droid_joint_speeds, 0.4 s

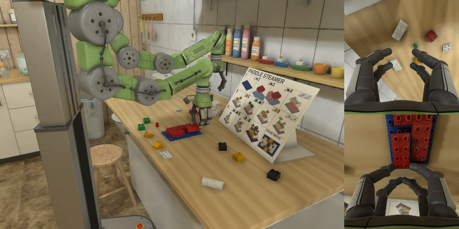R joints -33 -2 59 45 133 130 57, 467 52 898, -2 0 -100, -32 95 0, 25, tips 18 -19 146, 18 21 145, -18 6 146, -18 -3 146. L joints 12 24 41 50 114 155 94, 595 309 993, -1 0 -100, -99 14 1, 42, tips 19 29 147, 18 -29 146, -18 -29 146, -18 29 147. Torso joints 760. Base. Camera 221 -983 1360, 10 93 -36, 99 -11 -2

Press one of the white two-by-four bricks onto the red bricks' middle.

[0.00, 0.00, 0.00, 0.00, 0.00, 0.00, 0.00, 0.92, 0.000, 0.000, 0.000, 0.000, 0.000, 0.000, 0.000, 0.000, 0.000, 0.000, 0.000, 0.000, 0.31, 0.79, -1.16, -0.10, 0.74, -0.96, 1.34, 0.67, 0.000, 0.000, 0.000, 0.000, 0.000, 0.000, 0.000, 0.000, 0.000, 0.000, 0.000, 0.000, 0.000, 0.000, 0.000, 0.000]
